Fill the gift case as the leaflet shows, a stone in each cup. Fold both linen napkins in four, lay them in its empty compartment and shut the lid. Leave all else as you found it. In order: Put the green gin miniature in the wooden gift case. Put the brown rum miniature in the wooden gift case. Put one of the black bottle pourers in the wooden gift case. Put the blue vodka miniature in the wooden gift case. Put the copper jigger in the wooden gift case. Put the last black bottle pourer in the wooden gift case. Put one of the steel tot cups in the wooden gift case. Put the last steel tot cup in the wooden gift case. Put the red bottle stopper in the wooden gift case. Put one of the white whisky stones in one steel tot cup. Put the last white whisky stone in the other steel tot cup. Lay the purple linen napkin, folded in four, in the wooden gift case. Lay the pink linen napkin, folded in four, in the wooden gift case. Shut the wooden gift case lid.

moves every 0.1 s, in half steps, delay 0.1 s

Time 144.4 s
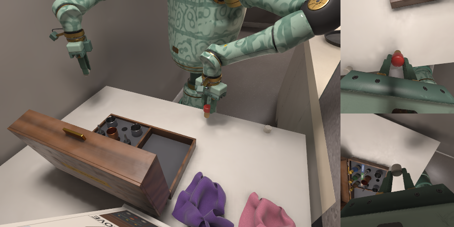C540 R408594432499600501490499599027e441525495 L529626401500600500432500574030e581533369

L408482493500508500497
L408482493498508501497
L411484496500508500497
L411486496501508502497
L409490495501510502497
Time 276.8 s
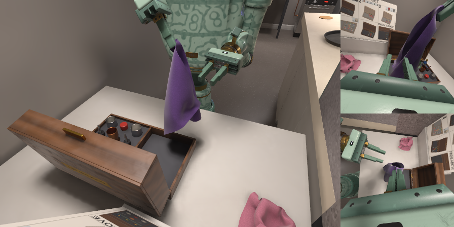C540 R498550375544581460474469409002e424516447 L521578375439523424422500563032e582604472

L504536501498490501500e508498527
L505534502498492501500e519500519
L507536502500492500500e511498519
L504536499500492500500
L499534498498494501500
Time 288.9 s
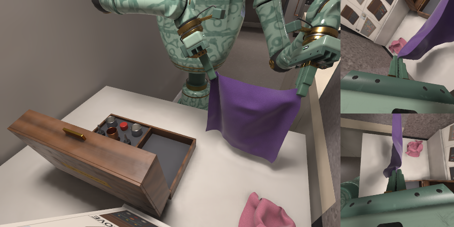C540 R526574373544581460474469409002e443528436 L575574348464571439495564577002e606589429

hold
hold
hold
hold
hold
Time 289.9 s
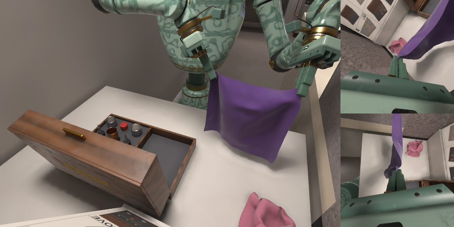C540 R526574373544581460474469409002e443528436 L575574348464571439495564577002e606589429

hold
hold
hold
hold
hold
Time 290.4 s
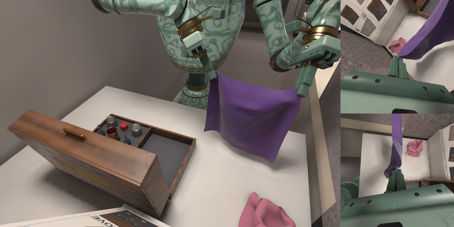C540 R526574373544581460474469409002e443528436 L575574348464571439495564577002e606589429

hold
hold
hold
hold
L504498499
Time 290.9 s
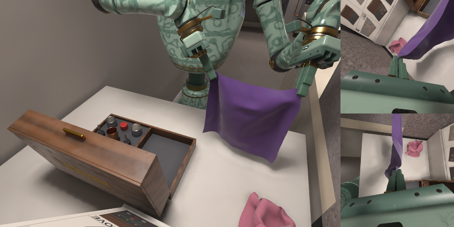C540 R526574373544581460474469409002e443528436 L575574348464571439495564577002e606589429

L508498497
L509498497
L511500496
L511500496
L509498497
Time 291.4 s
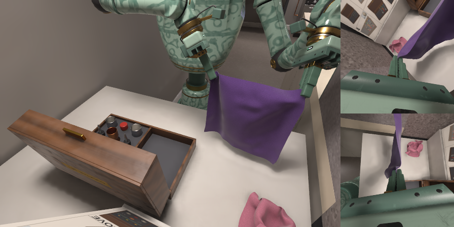C540 R526574373544581460474469409002e443528436 L578574347464571439495564577002e607588429

L509498497
L511500496
L511500496
L511498496
L509498497
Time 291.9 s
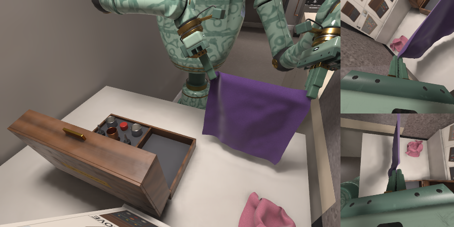C540 R526574373544581460474469409002e443528436 L581574346464571439495564577002e608588429

L509498497
L508500497
hold
L499498503
hold
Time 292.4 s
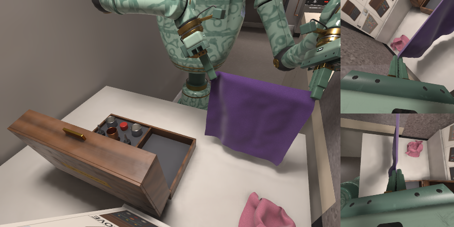C540 R526574373544581460474469409002e443528436 L582574345463571439495564577002e609587428

hold
hold
hold
hold
hold
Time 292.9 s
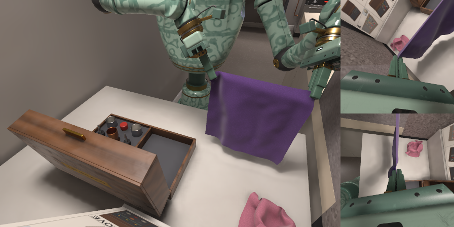C540 R526574373544581460474469409002e443528436 L582574345464571439495564577002e609587428

hold
hold
hold
hold
hold
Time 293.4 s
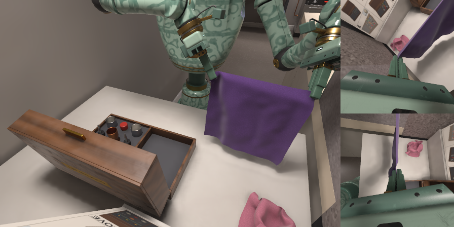C540 R526574373544581460474469409002e443528436 L582574345464571439495564577002e609587428

hold
hold
hold
hold
hold
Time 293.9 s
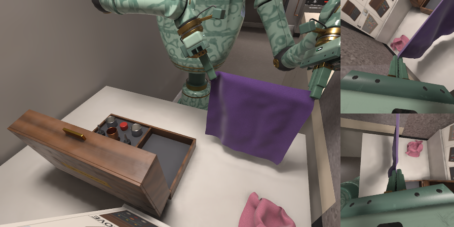C540 R526574373544581460474469409002e443528436 L582574345464571439495564577002e609587428

hold
hold
hold
hold
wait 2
R503500509 L503500509
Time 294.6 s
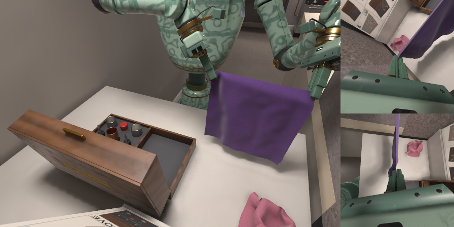C540 R526574373544581460474469409002e443528436 L582574345464571439495564577002e609587428

R509500520 L509502518
R513502529 L513502529
R517502534 L515500537
R518502538 L516502539
R518502538 L515504537e515510529
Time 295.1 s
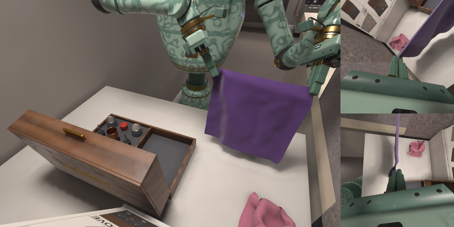C540 R529574378544581460474469409002e442528436 L584575351464570439495564577002e612589433

R516506533 L514506533e508510527
R512508528 L513508529
R507514514 L506516517
R501524502 L499524503
R495530491 L495530491
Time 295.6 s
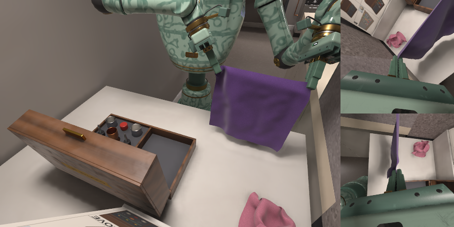C540 R533576386544581460474469409002e443529436 L588577359464570439495564577002e615592440

R492532484 L492532484
R491530480 L489532481e466514500
R490530478 L488530479e465512498
R489528474 L487528477e471508496
R489526474 L487526475
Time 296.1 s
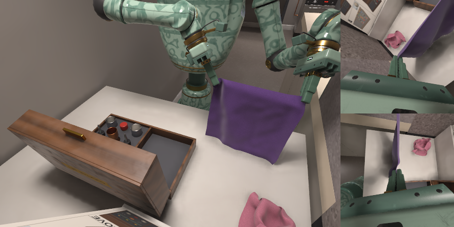C540 R531585381544581460474469409002e443535436 L585586354463571440495563577002e607595442

R489524474 L489526474
R487524475 L489524474
R486526473 L487524475
R486526473 L487526475
R489524474 L487526475
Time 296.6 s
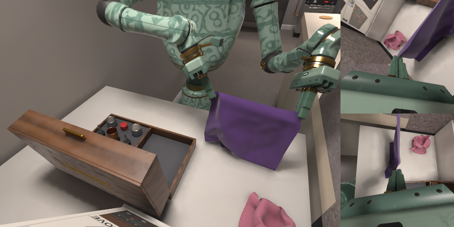C540 R527593374544581460474469409002e445539437 L582593347463571439495563577002e602596440

R488524472 L487526475
R488524472 L487526475e480500490
R489526474 L487526475e479498488
R487526475 L487526475
R486524473 L489526474
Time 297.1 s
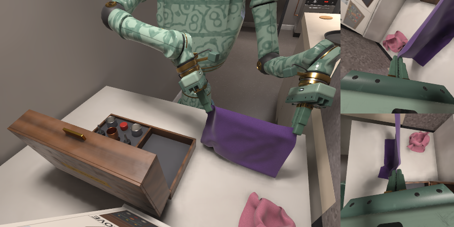C540 R524600366544581460474469408002e448544436 L578601340464571439495563577002e597595437

R488524472 L489524474
R488524472 L487524475
R489526474 L487526475
R489524474497500499500 L487526475500500500500
R486524473 L487526475
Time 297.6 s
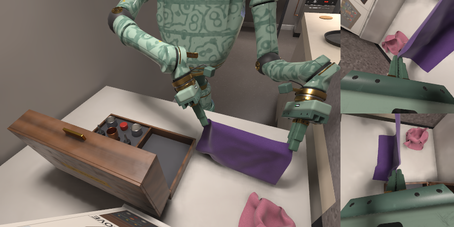C540 R520608359544581460474469408002e453548436 L575608332464571439495564577002e595594434

R488524472 L487524475
R488524472 L487524475
R489526474 L489524474
R489522476 L490522478
R490518478 L491518482
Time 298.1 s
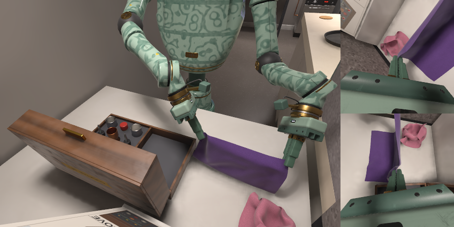C540 R517615352544580460474469409002e461552436 L571616325464571440495563577002e592592429

R492512484 L493514488
R496508489 L495508491
L496504495
hold
hold
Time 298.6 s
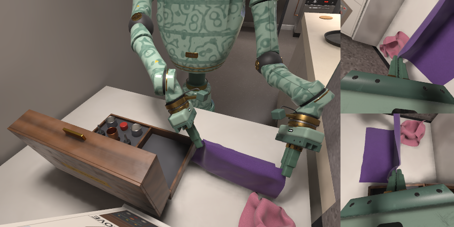C540 R515619348544581460474469409002e470553436 L569619321464571439495563577002e591590426

L501498502
hold
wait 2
R503500508 L503500508e496506506
R506500517 L508500516e498510513
R510502526 L511500524
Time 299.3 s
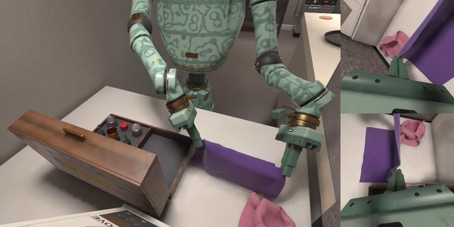C540 R515619349544581460474469409002e468553436 L570620322464571439495563577002e591591427

R511502530 L514500527501500502500
R512506532 L515504529
R512508532 L514506527
R513510529 L513510525
R513514529 L512514528
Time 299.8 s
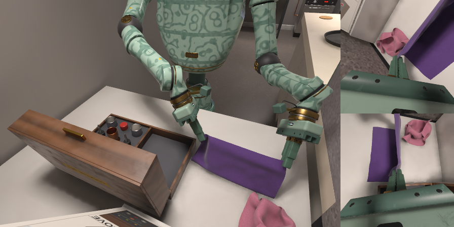C540 R518620357544580459474468409002e459555437 L574621329463571439494563577002e593594433

R510516528 L512516528
R510518526 L513516525
R511518524e492502503 L513518523
R511520524e494504502 L511518524
R511520524 L510520522
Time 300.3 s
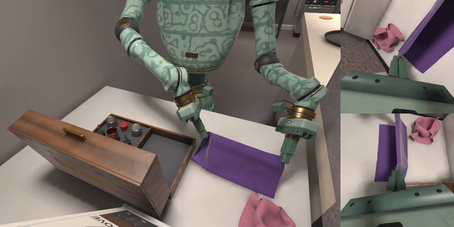C540 R522625363544580460474468409002e455557439 L577625336463571440494563577002e596597440

R509522524 L510522522
R507522521 L509522520e498508524
R509524520 L509524518e496506523
R509526518 L507526519
R507526519 L507524519
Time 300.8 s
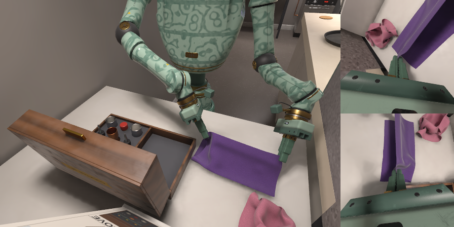C540 R524632369544580460474468409002e455560441 L579632342463571440494563577002e597599446

R505522515 L508522516
R505520513 L507518512
R504516511 L505514509
R503510508 L503510508
L501506504
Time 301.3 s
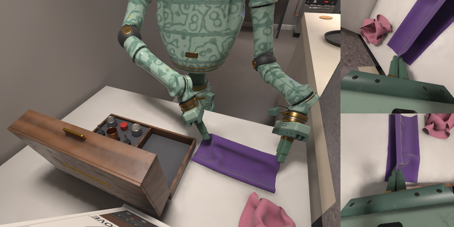C540 R526637373544580460474468409002e456564443 L581637345463571440494563577002e598600450

hold
hold
hold
R498494494 L497492497
R496488489 L495488491
R491482482 L493484486
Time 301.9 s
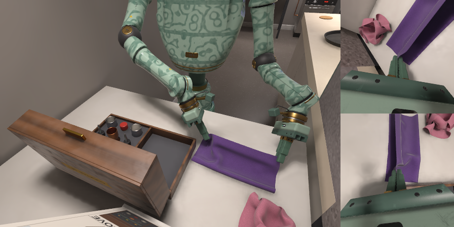C540 R526637372544580460474468409002e456564443 L581637345463571440494563577002e598600450

R489480476 L491480482
R489478474 L491478480
R489478476 L491478480
R489478474 L491478480497498499500
R489478476 L489476481
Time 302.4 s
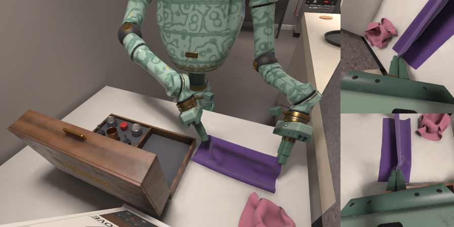C540 R523632366544580460474469409002e457561441 L579632340463571440494563577002e597599445

R489478476 L489476481500500500500
R489478476 L491478480e489492474
R489476474 L491478480
R489478474 L489478481
R490480478 L492482484
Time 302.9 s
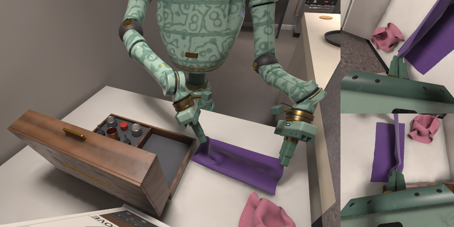C540 R520626359544580460474469409002e459558439 L576626334464570439494563577002e594597439

R494484483 L494488489
R497498491 L499500496
R501512502 L501512504
R504520511 L504520511
R508526516 L505524515
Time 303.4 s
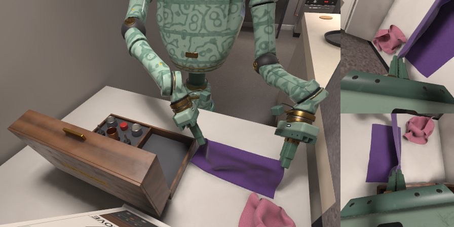C540 R518625356544580460474469409002e462557438 L575625332464570439494564577002e594596437

R509528518 L508524516
R507526521 L509524518
R508524523 L509522518
R509524524 L509524520
R509524524 L509522520
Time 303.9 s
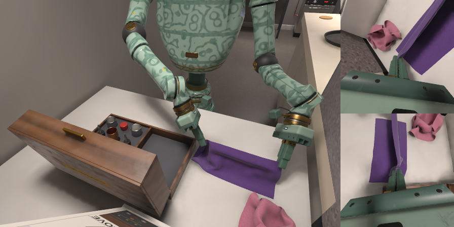C540 R521632361544580460474468409002e461561440 L577632336464570439494564577002e596598442

R511522526 L510520522
R512518528 L510518522e499508522
R510516528 L510520522
R509516524 L509518520
R507514521 L509514518
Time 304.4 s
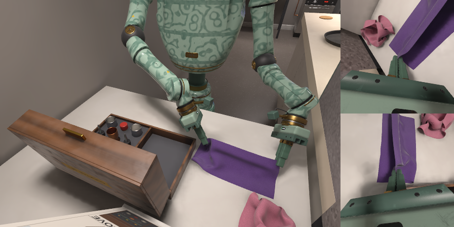C540 R524638368544580460474468409002e459564442 L579638342464570439494564577002e597600447

R508510516 L507508512
R506506511 L503506509
R502502506 L502504506
hold
hold
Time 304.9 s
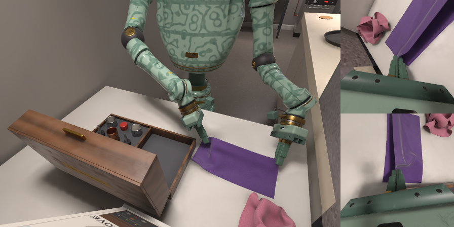C540 R525640371544580460474468409002e458566443 L581640345464570439494564577002e598600451

hold
R503502508 L503500501499500498500
R506502517 L504504505
R507502521 L505506507
R507502519502500499516 L505504507500500500516
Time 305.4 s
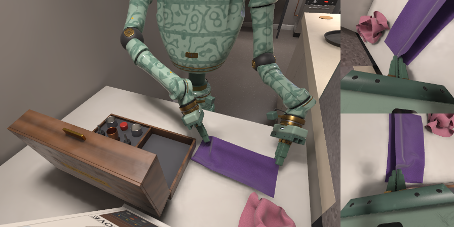C540 R526641373544580460474468409002e458567444 L581641345464571439495564577002e598601451

R504502511e497496499 L504502505
hold
hold
hold
hold
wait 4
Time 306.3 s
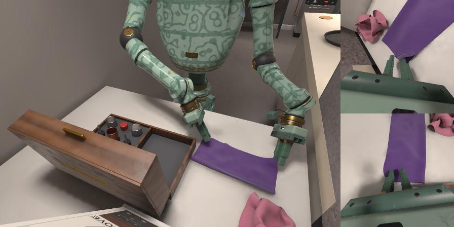C540 R527641375544581460474469408018e457566444 L582642346464571439495564577018e598601452

R496492506 L503492508
R491484510 L507484514
R488478513499500503500 L511476519
R484472514499500503512 L512470521501500502512
R486468514 L511466519
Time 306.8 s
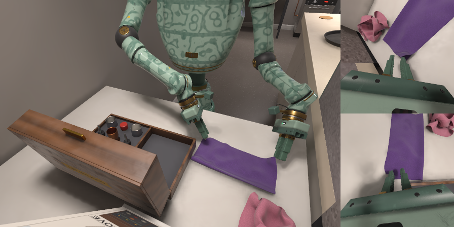C540 R525637377543581460474468409018e453565444 L584638349464571439494564577018e600601454

R489466510 L509462514e508500510
R493466509 L507460512e505500507
R495464508 L506460511e508500504
R494468506 L505464509
R496474506 L505470507
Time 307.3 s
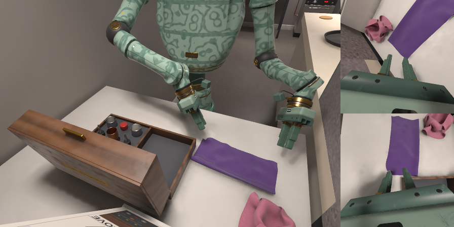C540 R522628380543581460474468409030e445560444 L586627353464570439494564577030e603601457

R495478504 L504478505
R497486503 L501484504
R499492503 L501490502
hold
hold
